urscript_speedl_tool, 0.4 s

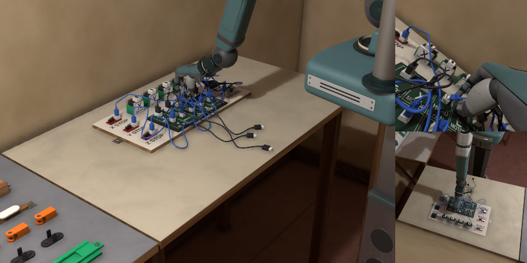R -56 814 1696, -21 97 12, -70 -23 67, 1, tips 15 35 124, 16 57 125, 7 45 63. Base. Camera 867, 0 49 87, 100 1 0

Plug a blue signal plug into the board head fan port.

speedl(in_tool([0.003, -0.003, 0.002, 0.00, 0.00, 0.00]), a=5)
rq_move(254)
set_thumb([0.000, 0.000, 0.000])
set_index([0.000, 0.000, 0.000])
set_middle([0.000, 0.000, 0.000])
set_base([0.000, 0.000, 0.000])
